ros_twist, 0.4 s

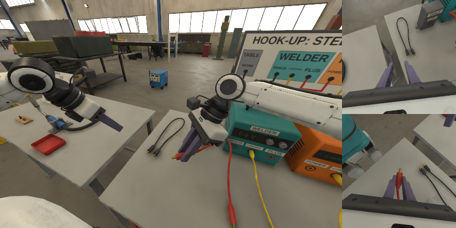R 392 105 187, -25 33 -91, 78 62 1, 21. L 370 392 230, 47 -7 -88, -15 -99 0, 40. Base. Head 26 35. Camera 150 38 528, 74 36 -57, 43 -90 0

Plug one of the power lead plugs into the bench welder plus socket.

right_twist: {linear: {x: 0.075, y: -0.188, z: 0.074}, angular: {x: -0.02, y: -0.01, z: -1.12}}
right_gripper: {position: 0.000}
left_twist: {linear: {x: 0.000, y: 0.000, z: 0.000}, angular: {x: 0.00, y: 0.00, z: 0.00}}
left_gripper: {position: 0.040}
cmd_vel: {linear: {x: 0.000, y: 0.000}, angular: {z: 0.000}}
head: {pan: 0.00, tilt: 0.00}
